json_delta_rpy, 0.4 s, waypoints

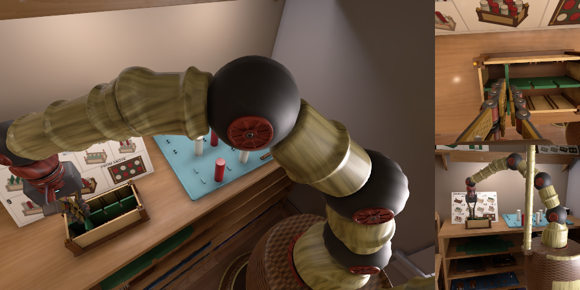R 446 552 898, 0 0 -100, 5 -100 0, 4. Base. Camera 58 383 1458, 58 -38 -72, -49 -87 7

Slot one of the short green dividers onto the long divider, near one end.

{"arm": {"position": {"x": 0.1, "y": 0.1, "z": -5.2}, "rotation": {"roll": -0.1, "pitch": 0.1, "yaw": 0.0}, "grip": 0.14}}
